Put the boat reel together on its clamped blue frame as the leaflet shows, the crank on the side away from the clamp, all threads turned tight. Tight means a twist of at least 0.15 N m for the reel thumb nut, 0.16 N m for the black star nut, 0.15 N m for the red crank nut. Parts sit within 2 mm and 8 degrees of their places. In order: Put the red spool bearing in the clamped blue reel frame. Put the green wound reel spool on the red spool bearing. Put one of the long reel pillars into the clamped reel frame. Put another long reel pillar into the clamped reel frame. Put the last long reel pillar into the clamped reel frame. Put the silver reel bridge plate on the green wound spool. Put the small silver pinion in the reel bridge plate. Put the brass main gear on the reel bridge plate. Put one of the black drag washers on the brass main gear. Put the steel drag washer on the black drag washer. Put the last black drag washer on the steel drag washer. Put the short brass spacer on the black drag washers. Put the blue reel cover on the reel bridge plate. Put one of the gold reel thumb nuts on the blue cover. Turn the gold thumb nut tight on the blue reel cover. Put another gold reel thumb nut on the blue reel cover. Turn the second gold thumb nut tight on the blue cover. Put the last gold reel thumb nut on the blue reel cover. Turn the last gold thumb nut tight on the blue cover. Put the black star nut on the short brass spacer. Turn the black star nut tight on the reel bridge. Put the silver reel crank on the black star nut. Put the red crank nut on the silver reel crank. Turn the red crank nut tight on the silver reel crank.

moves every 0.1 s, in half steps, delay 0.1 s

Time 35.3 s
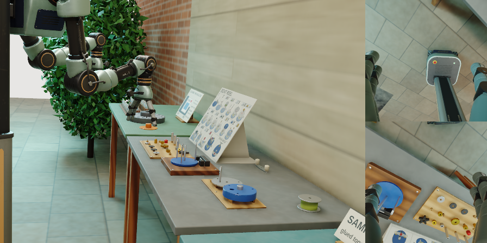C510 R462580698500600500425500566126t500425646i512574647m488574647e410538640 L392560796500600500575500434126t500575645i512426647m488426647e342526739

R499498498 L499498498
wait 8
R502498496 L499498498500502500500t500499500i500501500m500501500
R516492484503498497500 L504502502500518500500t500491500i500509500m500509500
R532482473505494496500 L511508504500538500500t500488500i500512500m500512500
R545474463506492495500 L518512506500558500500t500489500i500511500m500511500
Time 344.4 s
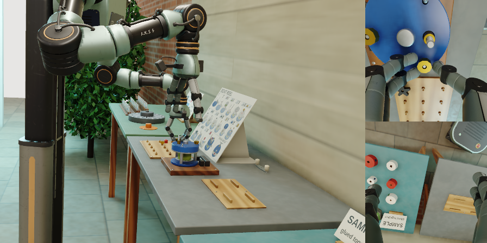C510 R504542527503600500453501588126t500425646i512574647m488574647e432506497 L500598703500600500404500471019t500518645i512480646m488484645e421534711

L500500500499406498500t500496500i500503500m500500502
L497498500500440500500i500504500m500501502
L497498500500474500500t500496500i500504500
Lt500501500i500504500m500504500
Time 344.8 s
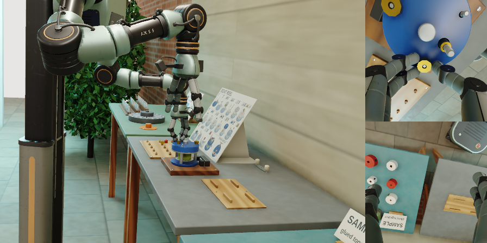C510 R504542527503600500453501588126t500425646i512574647m488574647e432506498 L500598703500600500432500427015t500515645i512483646m488484646e421534711

Li500504500m500505500
Lt500496498i500502499m500502499
Lt500486495i500508497m500508497
Lt500478490i500514493m500514493
L498498501500504500500t500477489i500516493m500517493
L498498501500516500500i500517493m500517493
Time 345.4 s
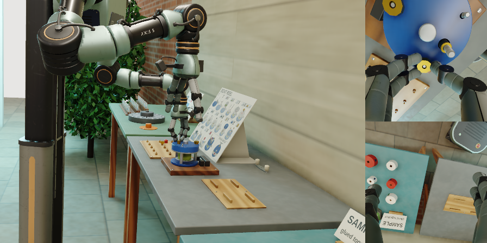C510 R504542527503600500453501588126t500425646i512574647m488574647e432506498 L500598703500600500433500426010t500513645i512486646m488486646e421534711

L500498503500530500500
L500498503500540500500
L498498501500542500500
L498498501500542500500
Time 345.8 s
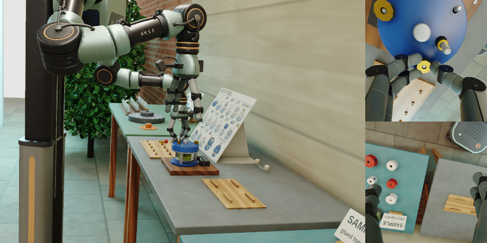C510 R504542527503600500453501588126t500425646i512574647m488574647e432506498 L500598703500600500421500439009t500513645i512486646m488487646e421534711

L498498504500540500500
L500498503500540500500
L500498500499542498500
L500498500499542498500m500511495
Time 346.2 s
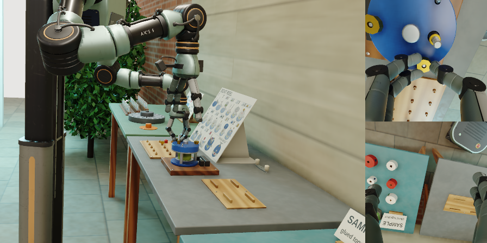C510 R504542527503600500453501588126t500425646i512574647m488574647e432506498 L500598704499600500407500464008t500513645i512486646m488490645e421533711

L499498498500538500500
L500498497500524500500i500519492m500509496
hold
hold
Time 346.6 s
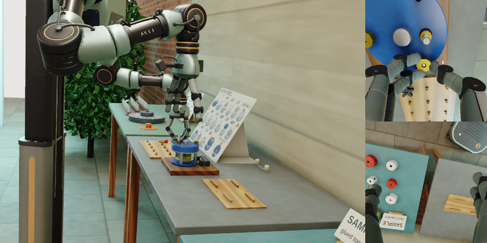C510 R504542527503600500453501588126t500425646i512574647m488574647e432506498 L500598704500600500401500488007t500513645i512485646m488492645e421533711

Lt500483492i500515494m500505497
Lt500494498i500505498m500502499
Lt500501500i500499500m500499500
Lt500502500i500498500m500498500
Lt500503500i500497500m500497500
Lt500503499i500496500m500495500
Lt500505500i500495501m500490501
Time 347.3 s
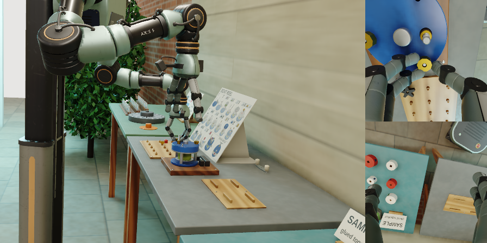C510 R504542527503600500453501588126t500425646i512574647m488574647e432506498 L500598704500600500401500489013t500516645i512482646m488491645e421533711

Li500495501m500488502
L497498497500500500500i500499501m500489502
Lm500496501
Li500501500
